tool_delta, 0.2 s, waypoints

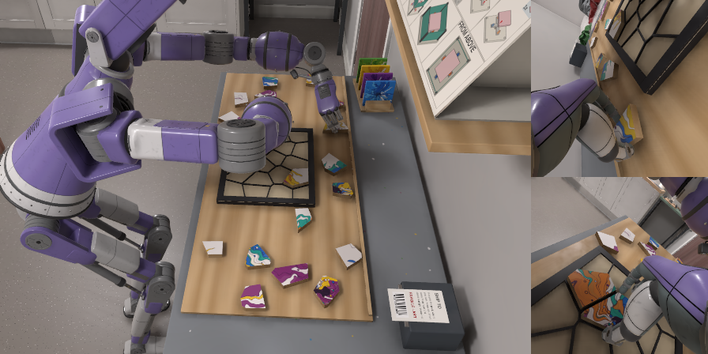R -10 943 1120, 0 100 1, -12 -1 99, 41, tips 15 9 125, 15 85 125, 6 45 63, -10 43 56. L 217 957 1232, 43 90 -1, 3 0 100, 22, tips 15 -19 124, 15 -70 125, 6 -44 66, -10 -42 58. Base. Camera 986, 0 69 72, 100 0 0

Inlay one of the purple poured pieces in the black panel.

R483484483500500502505t500497500i500503500m500499503r500499502 L493495477497500493485t501488498i501511497m500500497r500500499 B500500500
